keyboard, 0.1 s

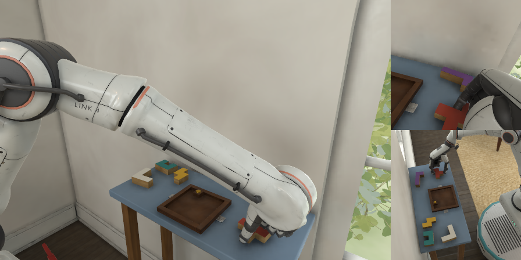R 147 454 523, -28 92 28, 69 -2 73, 31, tips 21 30 176, 21 104 178, 9 61 100, -14 57 90, -30 55 81. Camera 485, 0 32 95, 100 1 0

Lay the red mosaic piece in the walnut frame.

> a5 r8 w3 e2 x15 middle 0 1 -1
